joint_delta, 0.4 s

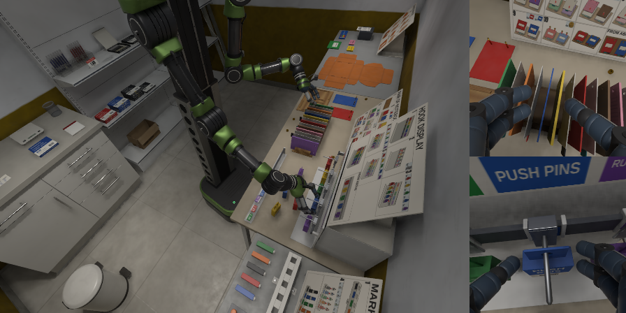R joints 2 25 47 63 -57 30, 729 -138 133, 70 13 -70, 18 -98 1, 61, tips 0 -39 145, 12 39 147, -12 39 147. L joints 46 -17 112 53 -84 48, 430 399 215, 60 22 -77, 34 -94 0, 36, tips 0 27 145, 12 -26 147, -12 -26 147. Torso joints 839. Base. Camera 825 -608 996, -49 41 -77, 74 66 -12

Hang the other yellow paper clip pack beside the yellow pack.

R502479540490490518502t500499500i500501500m500501500 L500500500500500500501t500500500i500500500m500500500 B500500500
